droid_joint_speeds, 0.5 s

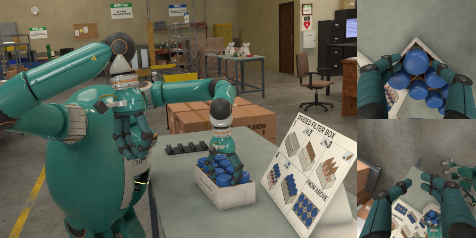R joints 105 101 -65 107 109 -106 -127, 379 -406 320, 11 -6 -99, -93 33 -13, 17, tips 0 -18 145, 12 16 146, -12 16 146. L joints 99 37 -77 94 -86 86 -113, 446 13 98, 0 0 -100, -98 19 0, 63, tips 0 41 145, 12 -40 146, -12 -39 147. Torso joints 476. Base. Camera 808 -1084 576, -41 88 -23, 91 41 -7

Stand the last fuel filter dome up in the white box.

[0.00, 0.00, 0.00, 0.00, 0.00, 0.00, 0.00, 0.86, 0.000, 0.000, 0.000, 0.000, 0.000, 0.000, 0.000, 0.000, 0.000, 0.16, 0.06, 0.13, 0.02, 0.18, 0.17, 0.02, 0.46, 0.000, 0.007, 0.000, 0.000, -0.007, 0.000, 0.000, -0.007, 0.000, 0.000, 0.000, 0.000, 0.000]
